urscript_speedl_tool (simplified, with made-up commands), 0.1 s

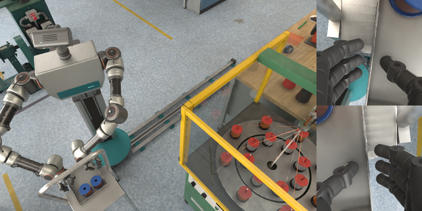R -657 1456 507, 5 97 -23, -78 -11 -62, 21, tips 0 -23 146, 23 16 146, 0 16 146, -23 16 146. L -503 1456 634, 21 97 -9, -75 10 -65, 22, tips 0 24 145, 23 -16 147, 0 -16 147, -23 -16 147. Base. Camera 2277, -4 79 61, 100 5 0

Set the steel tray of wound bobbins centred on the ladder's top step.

right: speedl(in_tool([-0.207, 0.003, -0.065, 0.00, 0.00, 0.00]), a=5)
right: rq_move(221)
right: set_thumb([0.000, 0.000, 0.000])
right: set_index([0.000, 0.000, 0.000])
right: set_middle([0.000, 0.000, 0.000])
right: set_ring([0.000, 0.000, 0.000])
left: speedl(in_tool([-0.202, -0.013, -0.070, 0.00, 0.00, 0.00]), a=5)
left: rq_move(221)
left: set_thumb([0.000, 0.000, 0.000])
left: set_index([0.000, 0.000, 0.000])
left: set_middle([0.000, 0.000, 0.000])
left: set_ring([0.000, 0.000, 0.000])
set_base([0.000, 0.000, 0.00])
